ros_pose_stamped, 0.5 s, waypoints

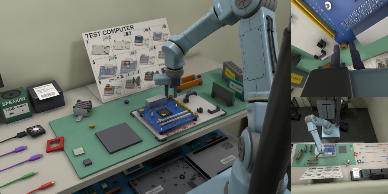R 527 -69 53, 0 0 -100, 50 87 0, 23. Base. Camera -257 564 625, 73 -46 -50, -55 -84 -2
pose: {position: {x: 0.5269, y: -0.0690, z: 0.0533}, orientation: {x: 0.258, y: 0.966, z: -0.001, w: 0.002}}
gripper: {position: 0.0228}
base: {forward: 0.0000, left: 0.0000, turn_left: 0.000}

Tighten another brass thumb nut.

pose: {position: {x: 0.5273, y: -0.0663, z: 0.0530}, orientation: {x: 0.298, y: 0.955, z: 0.000, w: -0.002}}
gripper: {position: 0.0108}
